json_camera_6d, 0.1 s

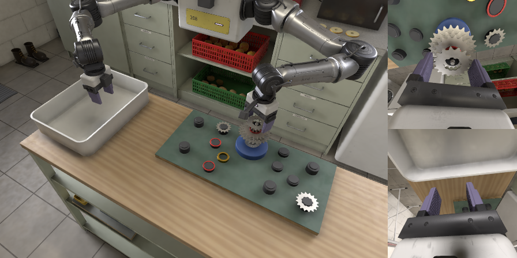R -331 -124 981, 0 69 72, 45 -64 62, 55. L 219 -28 932, 0 69 72, -58 -59 57, 76. Base. Camera 813, 0 -69 -72
{"right": {"position": [-0.331, -0.124, 0.981], "rotation": [-0.894, -0.325, 0.308, 0.448, -0.644, 0.621], "gripper": 0.055}, "left": {"position": [0.219, -0.028, 0.932], "rotation": [-0.815, 0.418, -0.401, -0.579, -0.586, 0.566], "gripper": 0.076}, "base": [0.000, 0.000, 0.000]}

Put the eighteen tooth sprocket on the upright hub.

{"right": {"position": [-0.331, -0.124, 0.981], "rotation": [-0.894, -0.325, 0.308, 0.448, -0.644, 0.621], "gripper": 0.055}, "left": {"position": [0.219, -0.021, 0.940], "rotation": [-0.815, 0.418, -0.401, -0.579, -0.587, 0.566], "gripper": 0.063}, "base": [0.000, 0.000, 0.000]}
